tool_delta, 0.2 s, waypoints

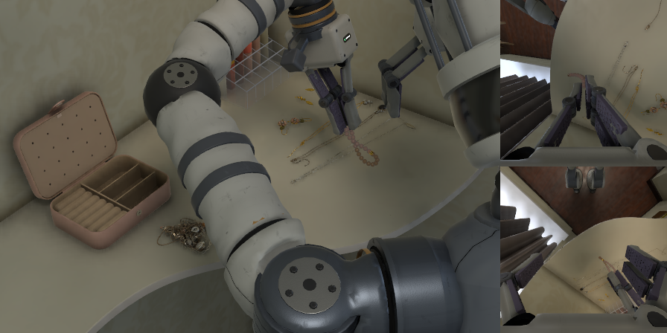R 228 586 859, 0 100 0, -99 0 -13, 120. L 123 676 960, 32 92 -21, -77 38 52, 5. Camera 773, -1 62 78, 100 2 0

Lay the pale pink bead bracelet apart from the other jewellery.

R500500499500500500501 L503469543502501501495
